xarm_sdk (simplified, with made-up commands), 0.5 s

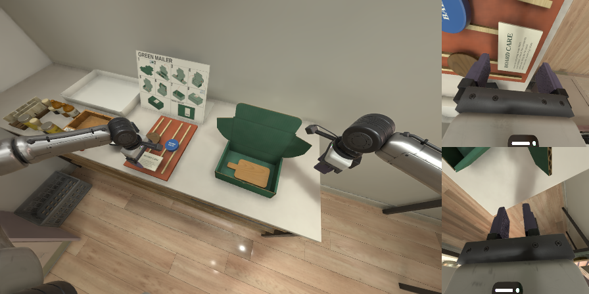R 532 -239 1021, 0 0 -100, 94 -35 0, 28. L 418 437 900, 0 0 -100, -100 3 0, 86. Base. Head 18 58. Camera 226 21 1471, 50 16 -85, 31 -95 0
right.set_servo_cartesian([532.4, -239.3, 1021.3, -180.0, -0.2, 69.3])
right.set_gripper_position(251)
left.set_servo_cartesian([418.0, 437.1, 900.2, -179.8, 0.1, -91.5])
left.set_gripper_position(778)
base.move(0.0, 0.0, 0.0)
head.move(18.0, 58.0)

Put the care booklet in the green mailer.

right.set_servo_cartesian([532.5, -239.5, 1021.6, -180.0, -0.2, 69.3])
left.set_servo_cartesian([416.3, 437.9, 862.7, -179.8, 0.1, -91.0])
base.move(0.0, -0.1, 0.0)
